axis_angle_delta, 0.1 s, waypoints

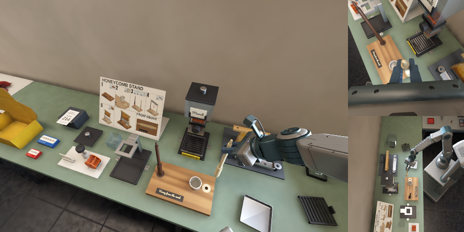R 281 394 1117, -16 62 -77, 96 28 2, 13. Base. Head 60 47. Camera -36 219 1617, 35 59 -73, 86 -51 0

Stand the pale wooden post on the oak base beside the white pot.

position: -4.8 -1.2 -3.2; rotation: -0.03 -0.08 1.00 2.3; gripper: 0.0
base: 0.0 0.0 0.0
head: -0.8 0.0
